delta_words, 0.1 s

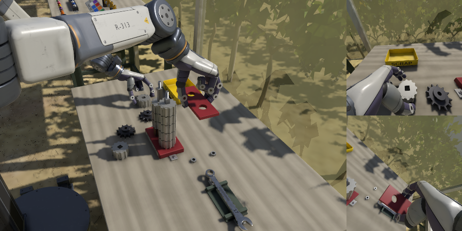R 63 375 555, 5 99 -13, 92 0 40, 45, tips 16 16 125, 23 76 126, 7 76 125, -10 43 56, -22 41 51. L -118 647 969, 35 84 -43, -78 1 -62, 72, tips 15 -3 124, 24 -89 125, 6 -90 126, -10 -41 63, -22 -40 57. Base. Camera 677, 1 61 79, 100 -1 0

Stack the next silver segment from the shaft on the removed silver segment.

R up 1 close 15t502521496i499489497m499490497r500500499l501499500 L left 7 up 34 tipaway 0 open 1t500500500i500500500m500499500r500500501l500500501 B500500500
